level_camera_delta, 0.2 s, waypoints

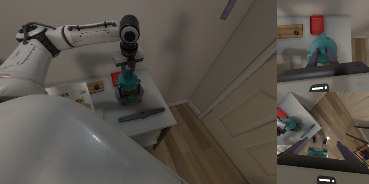R 237 29 206, 0 100 0, 82 0 -57, 128. L -61 330 433, -13 94 32, 92 0 39, 34. Base. Head 35 48. Camera 1364, 0 74 67, 100 0 0

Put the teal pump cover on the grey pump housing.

R500500500 L500502499499498495488 B500500500 E500500
